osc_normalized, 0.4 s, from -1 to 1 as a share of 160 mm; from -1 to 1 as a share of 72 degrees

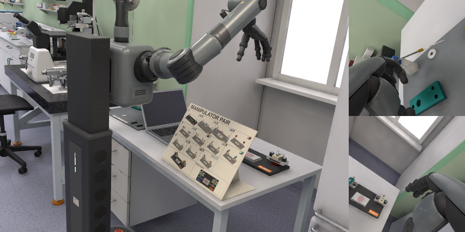R 338 -448 531, 0 0 -100, 98 -19 0, 96, tips 17 -13 122, 29 106 123, 6 107 125, -18 107 121. L 610 578 51, -4 37 -93, -96 -28 -7, 28, tips 17 -16 108, 27 -77 109, 6 -44 74, -13 -40 66. Base. Camera -827 -1215 715, 67 67 -31, 72 -69 7

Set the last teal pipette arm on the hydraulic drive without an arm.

[0.000, 0.000, 0.000, 0.000, 0.000, 0.000, -1.00, 0.000, 0.000, 0.000, 0.000, 0.000, 0.000, 0.000, 0.000, 0.000, 0.000, 0.000, 0.000, -0.007, 0.012, -0.001, 0.000, 0.000, 0.000, 0.42, 0.000, 0.000, 0.000, 0.000, 0.000, 0.000, 0.000, 0.000, 0.000, 0.000, 0.000, 0.000, 0.000, 0.000, 0.000]
